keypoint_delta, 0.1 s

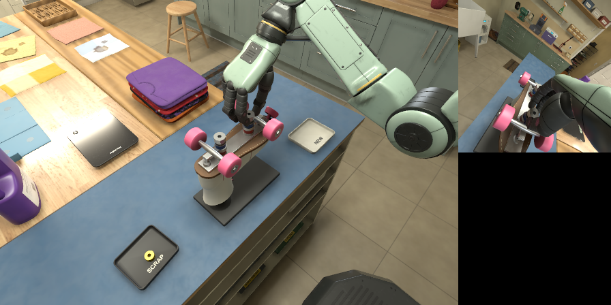R 34 439 487, 0 100 0, -77 -1 -64, 19, tips 19 37 149, 31 75 149, 8 76 149, -13 49 79. Camera 704, -2 76 64, 100 3 0

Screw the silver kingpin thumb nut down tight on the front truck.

R499500499488499488514500514t504531488i498487495m499487494r500500497
